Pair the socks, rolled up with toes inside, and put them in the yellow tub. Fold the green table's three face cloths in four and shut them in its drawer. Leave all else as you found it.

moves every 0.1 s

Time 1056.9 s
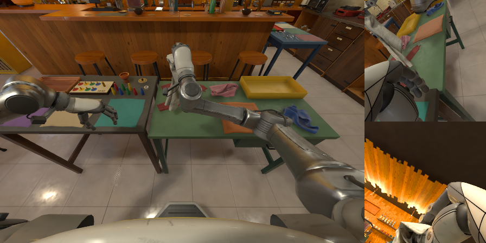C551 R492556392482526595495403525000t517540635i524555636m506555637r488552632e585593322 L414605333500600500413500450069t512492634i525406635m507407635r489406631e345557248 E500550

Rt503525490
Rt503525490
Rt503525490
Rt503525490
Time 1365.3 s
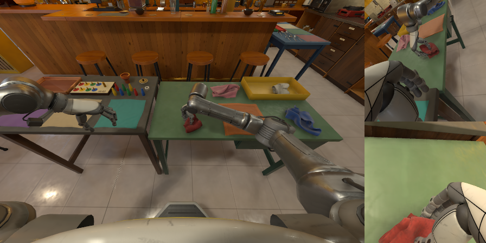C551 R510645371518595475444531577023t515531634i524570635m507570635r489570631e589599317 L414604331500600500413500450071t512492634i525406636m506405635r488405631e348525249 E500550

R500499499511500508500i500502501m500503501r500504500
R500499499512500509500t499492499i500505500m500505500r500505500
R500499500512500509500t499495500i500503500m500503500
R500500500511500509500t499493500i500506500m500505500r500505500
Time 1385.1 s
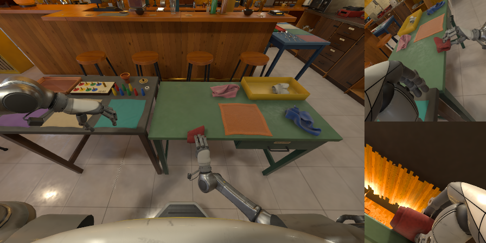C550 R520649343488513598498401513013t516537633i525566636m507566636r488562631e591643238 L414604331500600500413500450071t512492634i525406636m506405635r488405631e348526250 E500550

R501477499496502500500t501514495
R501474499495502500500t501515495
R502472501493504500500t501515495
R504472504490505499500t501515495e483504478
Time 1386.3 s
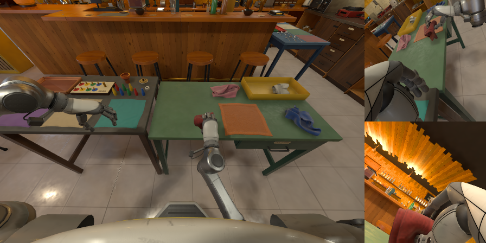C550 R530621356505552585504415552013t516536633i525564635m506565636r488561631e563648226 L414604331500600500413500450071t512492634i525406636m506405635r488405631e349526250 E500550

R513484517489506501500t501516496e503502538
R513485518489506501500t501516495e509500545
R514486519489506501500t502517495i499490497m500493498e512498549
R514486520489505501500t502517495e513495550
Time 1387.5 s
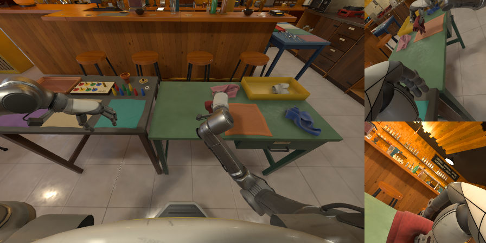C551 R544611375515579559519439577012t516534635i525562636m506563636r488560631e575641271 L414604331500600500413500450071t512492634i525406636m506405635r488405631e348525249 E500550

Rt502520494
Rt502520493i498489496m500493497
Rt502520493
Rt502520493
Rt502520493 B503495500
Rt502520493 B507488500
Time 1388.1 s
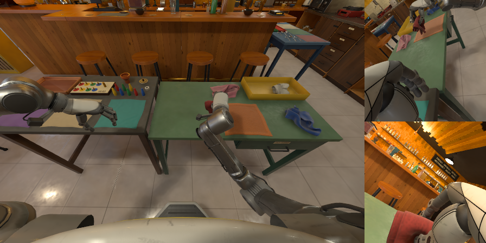C550 R545611375515579560519438577012t516534635i524562636m506563636r488560631e576641272 L415604331500600500413500450071t512492634i525406636m506405635r488405631e349525250 E500550

Rt502520493 L503499500500500500500 B513480500
Rt502520494 B518472500
Rt502520494 B522464500
Rt502520494 B526457500
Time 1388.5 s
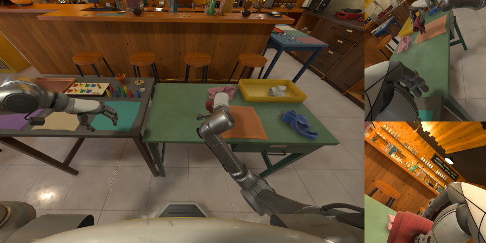C550 R546611376515579560519438577012t516534635i524562636m506563636r488560631e578641272 L416604331500600500413500450071t512492634i525406636m506405635r488405631e351526251 E500550

Rt502520493 B530451500
Rt502520493 B533446500
Rt502520493 B535443500
Rt502520493 B537440500
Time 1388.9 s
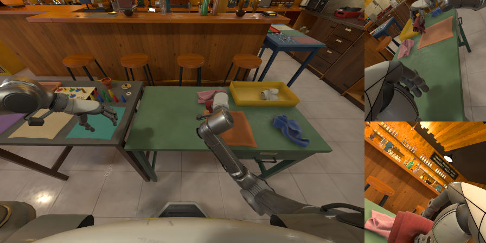C550 R545611376515579560519439577012t516534635i524562636m506563636r488560631e575641272 L415604331500600500413500450071t512492634i525406636m506405635r488405631e349526250 E500550

Rt502520493 B538439500
Rt502520493 B538438500
Rt502520494 B538438500
Rt502520494 B537440500
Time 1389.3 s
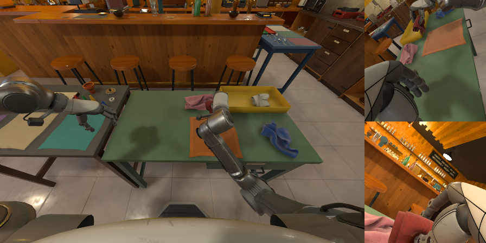C551 R544611375515579559519439577012t516534635i524562636m506563636r488560631e575641271 L414604331500600500413500450071t512492634i525406636m506405635r488405631e348525249 E500550

Rt502520494 B536443500
Rt502520493 B533447500
Rt502520493 B529452500
Rt502520493 B526458500
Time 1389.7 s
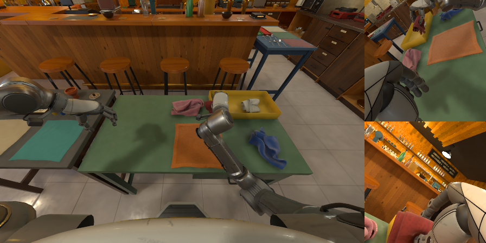C550 R544611376515579560519439577012t516534635i524562636m506563636r488560631e575641272 L414604331500600500414500450071t512492634i525406636m506405635r488405631e348526250 E500550

Rt502520493 B523464500
Rt502520493 B519471500
Rt502520493 B513479500
Rt502520494 B508488500
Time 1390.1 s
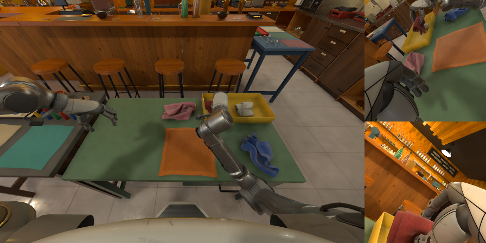C551 R544612375515579559519439577012t516534634i524562636m506563636r488560631e574640270 L414604331500600499414499450071t512492634i525406636m506405635r488405631e347526248 E500550

Rt502520494
Rt502520494
Rt502520493
Rt502520493
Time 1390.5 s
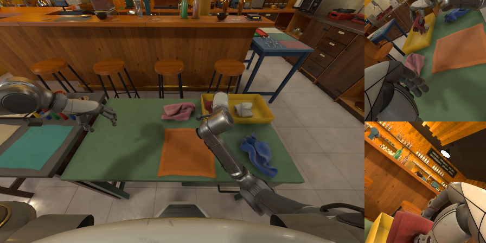C550 R544611375515579560519438576012t516534635i524562636m506563636r488560631e575641272 L414604331500600500413500450071t512492634i525406636m506405635r488405631e349525250 E500550

Rt502520493
Rt502520493
Rt502520494
Rt502520494
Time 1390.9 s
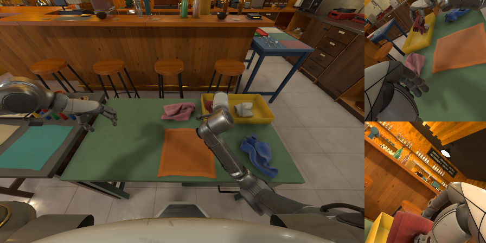C551 R544611375515579560519439577012t516534635i524562636m506563636r488560631e575641271 L414604331500600500413500450071t512492634i525406636m506405635r488405631e348525249 E500550

Rt502520494
Rt502520493
Rt502520493
Rt502520493
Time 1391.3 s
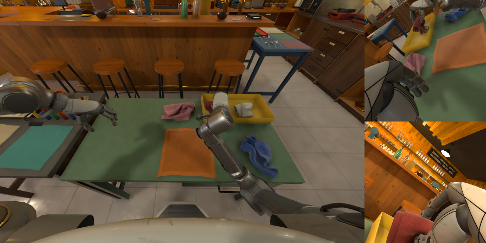C551 R544611375515579560519439577012t516534635i524562636m506563636r488560631e575641271 L414604331500600500413500450071t512492634i525406636m506405635r488405631e348525249 E500550

Rt502520493
Rt502520494
Rt502520494
Rt502520494
Rt502520493e518493509
Rt502520493e538484518
Rt502520493e547476524
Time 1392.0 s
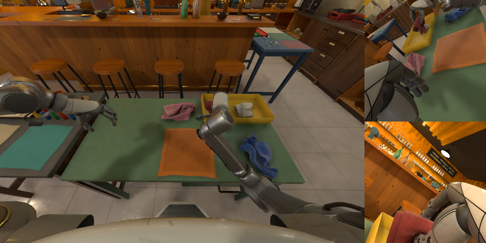C550 R544611375515579560519438576012t516534635i524562636m506563636r488560631e583638275 L415604331500600500413500450071t512492634i525406636m506405635r488405631e349525249 E500550

Rt502520493e545472525
Rt502520494e543469526
Rt502520494e539466526
Rt502520494e534464526
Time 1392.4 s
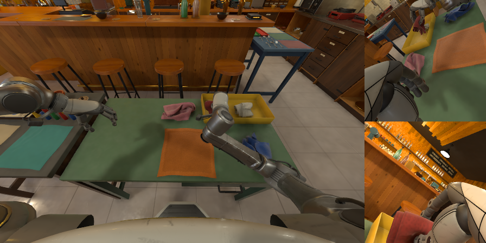C551 R544611375515578560519438576012t516534635i524562636m506563636r488560631e600625285 L414604331500600500413500450071t512492634i525406636m506405635r488405631e348525249 E500550

Rt502520493e522474518
Rt502520493
Rt502520493
Rt502520493
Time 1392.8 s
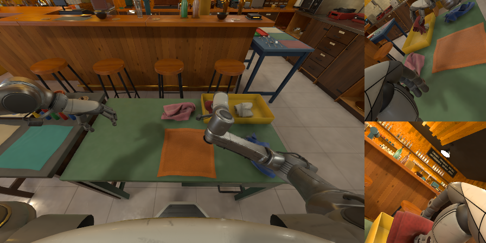C551 R544611375515579560519438576012t516534635i524562636m506563636r488560631e606619289 L414604331500600500413500450071t512492634i525406636m506405635r488405631e348525249 E500550

Rt502520494
Rt502520494
Rt502520494
Rt502520493
Rt502520493
R501499500t502520493
R503499504t502520493
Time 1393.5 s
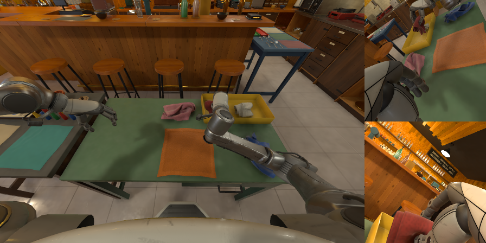C551 R544611376515579559519439577012t516534635i524562636m506563636r488560631e606619289 L414604331500600500413500450071t512492634i525406636m506405635r488405631e348525249 E500550

R504499508500501500500t502520494
R506500513t502520494
R507500517501502500500t502520494
R508501521501502500500t502520493e499493509
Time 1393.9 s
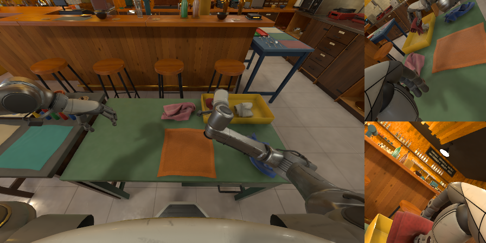C551 R546612382516579560520438576012t516534635i524562636m506563636r488560631e605618291 L414604331500600500413500450071t512492634i525406636m506405635r488405631e348525249 E500550

R509502523501502500500t502520493e499493510
R510502525501503500500t502520493e498493510
R510503524t502520493
R509503523501502501500t502520494
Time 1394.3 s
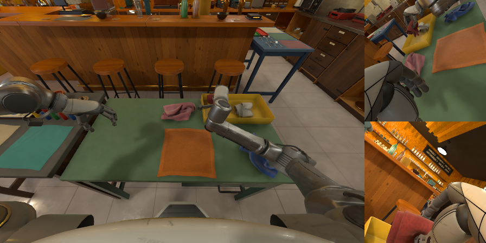C551 R550613392519578559523438575012t516534634i524562636m506563636r488560631e605615294 L414604331500600500413500450071t512492634i525406636m506405635r488405631e348525249 E500550

R509504522501502501500t502520494
R509505522501502500500t502520494
R510506522501502500500t502520493e497495508
R510508521501502500500t502520493e497495508
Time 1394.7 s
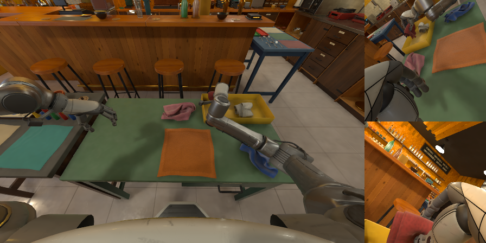C551 R554616402520578560525437574012t516534635i524562636m506563636r488560631e603614297 L414604331500600500413500450071t512492634i525406636m506405635r488405631e348525249 E500550

R510510520501502500500t502520493e496496507
R509513519501502500500t502520493
R509514519t502520494
R509516519501501500500t502520494
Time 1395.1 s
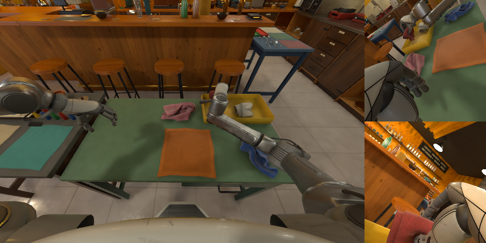C551 R557622411522577560526436572012t516534635i524562636m506563636r488560631e601613299 L414604331500600500413500450071t512492634i525406636m506405635r488405631e348525249 E500550

R509517518501502500500t502520494
R508516515t502520493
R507513512t502520493
R506510508t502520493
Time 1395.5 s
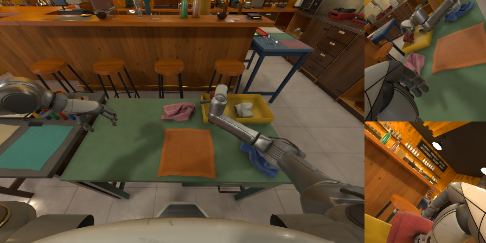C551 R560628417523577560528436572012t516534635i524562636m506563636r488560631e599613301 L414604331500600500413500450071t512492634i525406636m506405635r488405631e348525249 E500550

R504507505500501500500t502520493
Rt502520494
Rt502520494
Rt502520494
Rt502520493
Rt502520493
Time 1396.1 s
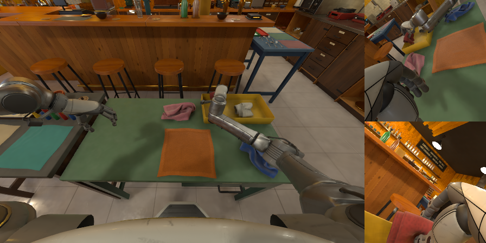C551 R561630418524577560528436571012t516534635i524562636m506563636r488560631e597614301 L414604331500600500413500450071t512492634i525406636m506405635r488405631e348525249 E500550

Rt502520493
Rt502520494
Rt502520494
Rt502520494
Rt502520493
R503499501t502520493
R504499503501500500500t502520493
R504499504t502520493
R504500504t502520494
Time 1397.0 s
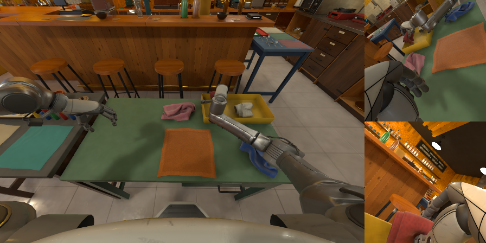C551 R562630420524576560528435571012t516534634i524562636m506563636r488560631e598613301 L414604331500600500413500450071t512492634i525406636m506405635r488405631e348525249 E500550

R504500504t502520494
R504499504t502520494e500496504
R504500504501500500500t502520493e500496504
R504501504t502520493
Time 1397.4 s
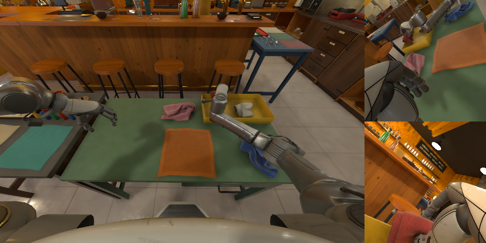C551 R563630422524576561528435571012t516534635i524562636m506563636r488560631e598612302 L414604331500600500413500450071t512492634i525406636m506405635r488405631e348525249 E500550

R503502503t502520493
R501503501501500501500t502520494
R501505498t502520494
R501505497t502520494
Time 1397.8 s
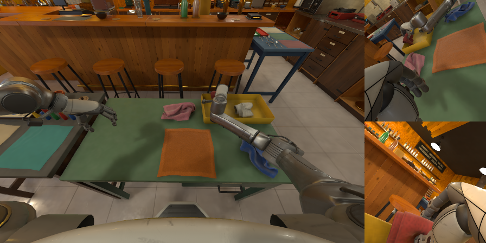C551 R563632423523575561528434570012t516534635i524562636m506563636r488560631e597613302 L414604331500600500413500450071t512492634i525406636m506405635r488405631e348525249 E500550

R501504498t502520493
R500504498t502520493
R500505497t502520493
R500505496t502520494
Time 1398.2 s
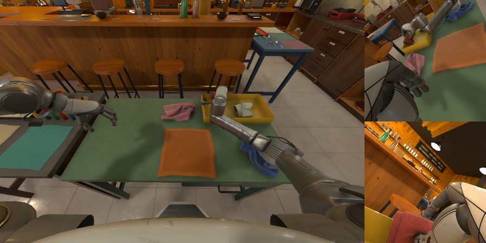C551 R563634422523575561528434570012t516534634i524562636m506563636r488560631e597613302 L414604331500600500413500450071t512492634i525406636m506405635r488405631e348525249 E500550

R500504496499500500500t502520494
R499503495t502520494
R499502494t502520493
R499502494499501501500t502520493
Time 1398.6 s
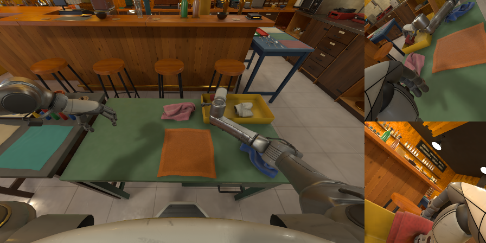C551 R562636420523576561528435571012t516534635i524562636m506563636r488560631e597615301 L414604331500600500413500450071t512492634i525406636m506405635r488405631e348525249 E500550

R499501494t502520493
R499501494t502520493
R499501494499500500500t502520494
R499501494t502520494
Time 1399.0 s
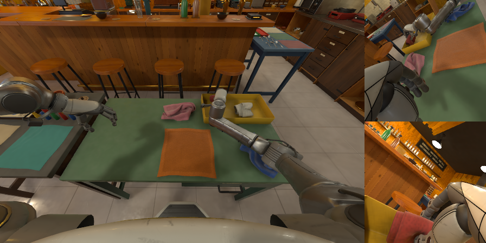C551 R562637418523577560528436571012t516534634i524562636m506563636r488560631e597616300 L414604331500600500413500450071t512492634i525406636m506405635r488405631e348525249 E500550

R499501494t502520494
R499501494499500501500t502520493
R499501494t502520493
R499502494499500501500t502520493
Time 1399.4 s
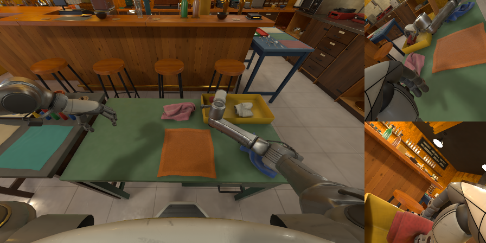C551 R561637416523578559529437572012t516534635i524562636m506563636r488560631e597616298 L414604331500600500413500450071t512492634i525406636m506405635r488405631e348525249 E500550

R499502494499500501500t502520494
R499502495498500501500t502520494e501499501
R499502495t502520494
R499502495498500501500t502520493
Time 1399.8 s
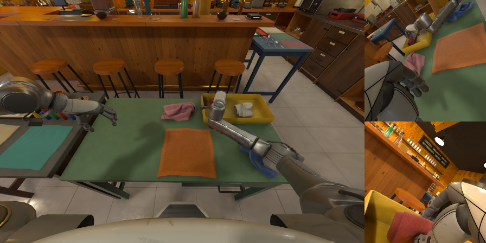C551 R560639414522579557529439573012t516534635i524562636m506563636r488560631e598617298 L414604331500600500413500450071t512492634i525406636m506405635r488405631e348525249 E500550

R499503494498500501500t502520493
R499502495498500501500t502520493
R499503495498500501500t502520494
R499503495498500501500t502520494
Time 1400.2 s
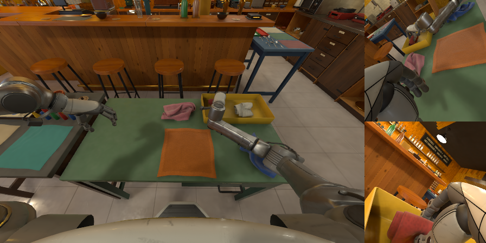C551 R559640412521581555530441575012t516534635i524562636m506563636r488560631e598617297 L414604331500600500413500450071t512492634i525406636m506405635r488405631e348525249 E500550

R499503495498500501500t502520494
R500503495498500501500t502520493
R500503496498501501500t502520493
R500503496497501501500t502520494
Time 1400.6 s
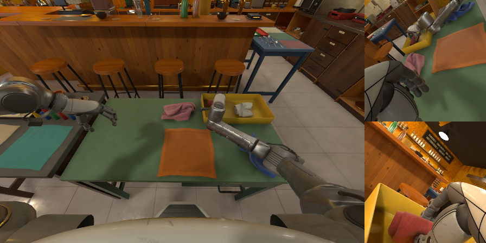C551 R559642411520583553530444577012t516534635i524562636m506563635r488560631e598618296 L414604331500600500413500450071t512492634i525406636m506405635r488405631e348525249 E500550

R499504496497500501500t502520494
R499504496497500501500t502520494
R499504495498500501500t502521494
R500503496498500501500t502521494
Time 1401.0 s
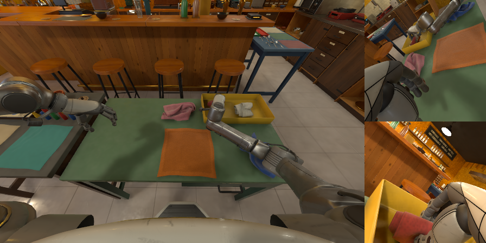C551 R558644409519585549531447579012t516534635i524562635m506563635r488560631e597618296 L414604331500600500413500450071t512492634i525406636m506405635r488405631e348525249 E500550

R500504496497500502500t502521494
R500504497497500502500t502521493m500493498
R500504497497500501500t502521493
R500504497t502521493
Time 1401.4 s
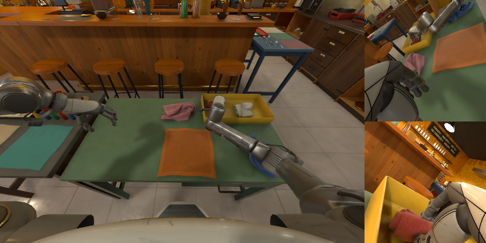C551 R558646408518587546532451581012t516534635i524562635m507563636r488560631e597619296 L414604331500600500413500450071t512492634i525406636m506405635r488405631e348525249 E500550

Rt502521493
Rt502521493
Rt502521493
Rt502521493
R501501499499500501500t502519494i499490497r500499500
R501501499497500501500t502517495i499492497m500494498
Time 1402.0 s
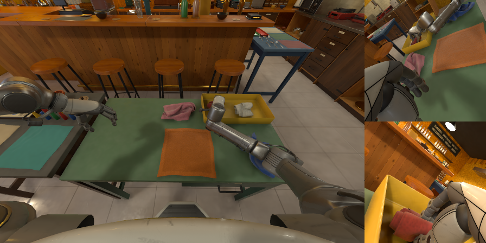C551 R558646408517587545532452581013t516533635i525562636m507563636r488560631e597619296 L414604331500600500413500450071t512492634i525406636m506405635r488405631e348525249 E500550

R501501498496500502500t502516495
R500501498496500502500t501513496i499495498m499496498r500501500
R500502498495500502500t501507498i500500499m499500499r500504500
R500502498495500502500t500501499i500505500m500505500r500508500
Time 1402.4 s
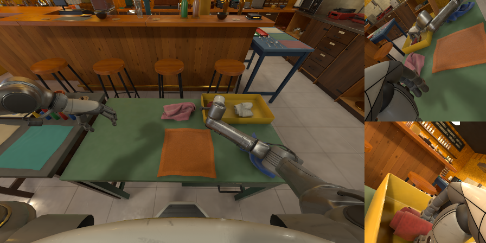C551 R557646407515590540533457584016t515532635i525564635m506565635r488563631e597618296 L414604331500600500413500450071t512492634i525406636m506405635r488405631e348525249 E500550

R500502497495500502500t501504499i500503500m500502500r500505500e500496504
R501501497495500501500t500501499i500505500m500504500r500506500
R501500497495501501500t500502499i500502500m500502500r500502500
R500501497495501502500t500498499i500505500m500505500r500505500
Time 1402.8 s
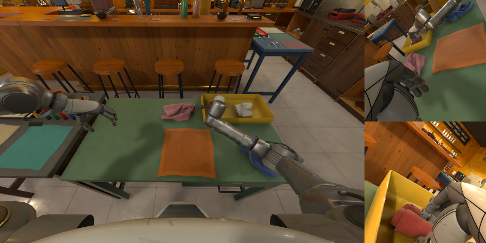C551 R557647406514593534534463586022t515532634i525570636m507570636r488569631e597617298 L414604331500600500413500450071t512492634i525406636m506405635r488405631e348525249 E500550

R500500497495500503500t500500499i500502500m500502500r500502500
R500500496495500503500t500496499i500505499m500504499r500504500
R500500496494500502500
R499501496494500502500t499494500i499506500m500505500r500505500
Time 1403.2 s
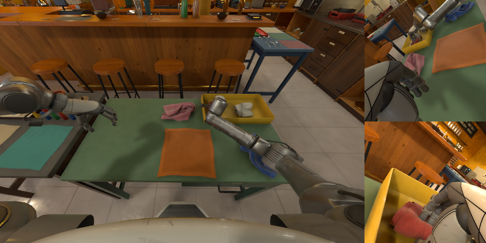C551 R556647405511596527535471589032t515528633i525576635m507576635r488573631e597617298 L414604331500600500413500450071t512492634i525406636m506405635r488405631e348525249 E500550

R499500496495500502500m500504500
R500500496495500502500t499494501i499507500m500506500r500506500
R500500496495500502500i500505500
R500500496496500502500t499494500i500507500m500507500r500507500
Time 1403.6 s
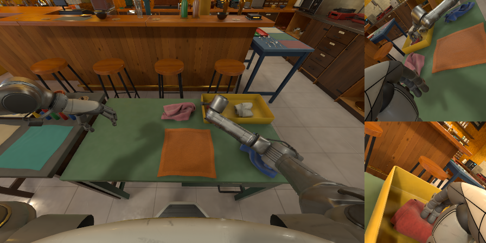C551 R556647403508597521536477591045t514522634i524583635m507583635r488580631e597616299 L414604331500600500413500450071t512492634i525406636m506405635r488405631e348525249 E500550

R500500495497500501500t500497500i500504500m499504500r500504500
R500501495497500501500t499495500i500506500m499506500r500506500
R500501495497500501500i500503500r500503500
R499500496497500501500t499494500i500506500m500506500r500505500
